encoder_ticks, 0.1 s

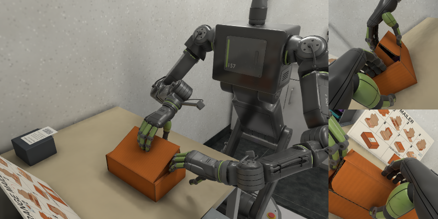R joints 34 25 -49 116 -3 -81 53, 521 -84 900, 35 1 -94, 93 3 35, 69, tips 15 7 125, 21 91 125, 4 91 125, -13 88 122, -27 87 109. L joints 41 26 -38 70 111 -64 -78, 530 53 864, 8 -58 -81, -9 80 -59, 52, tips 15 -13 124, 21 -80 125, 4 -80 125, -13 -81 121, -28 -83 109. Torso joints 414. Base. Camera 1034 438 1402, -66 -61 -44, -67 74 -2
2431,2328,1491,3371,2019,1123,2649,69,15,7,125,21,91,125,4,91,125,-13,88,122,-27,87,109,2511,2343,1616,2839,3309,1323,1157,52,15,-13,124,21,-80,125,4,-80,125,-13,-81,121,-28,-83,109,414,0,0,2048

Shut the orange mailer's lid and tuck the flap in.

2420,2331,1486,3379,2015,1117,2653,54,15,10,125,21,86,125,4,86,125,-13,85,122,-27,87,109,2512,2341,1609,2833,3302,1323,1159,49,15,-13,124,21,-81,125,4,-75,125,-12,-81,121,-28,-82,109,414,0,0,2048
